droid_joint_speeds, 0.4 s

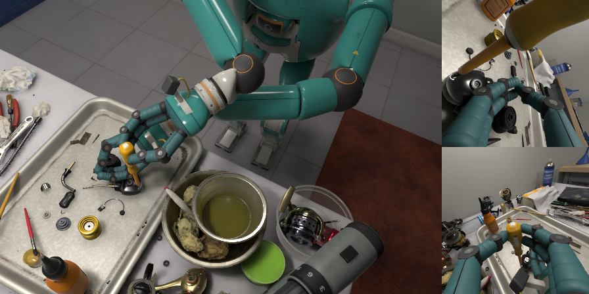R joints 147 19 -111 52 -122 81 16, 786 -22 896, 80 -47 -37, -54 -84 -9, 16, tips 0 -18 145, 12 15 146, -12 16 146. L joints 117 34 -76 68 -154 33 35, 800 -98 782, 81 -46 -35, 1 -60 80, 0, tips 0 7 145, 12 -1 145, -12 -2 146. Torso joints 230. Camera 1026 223 1375, -55 -20 -81, -46 88 9

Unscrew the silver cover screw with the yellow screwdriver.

[0.15, 0.56, -0.10, 0.88, -0.26, -0.56, 0.08, 0.99, 0.000, 0.000, 0.000, 0.000, 0.000, 0.000, 0.000, 0.000, 0.000, 0.00, 0.01, 0.00, 0.02, 0.00, 0.01, 0.00, 1.00, 0.000, 0.000, 0.000, 0.000, 0.000, 0.000, 0.000, 0.000, 0.000, -0.001]
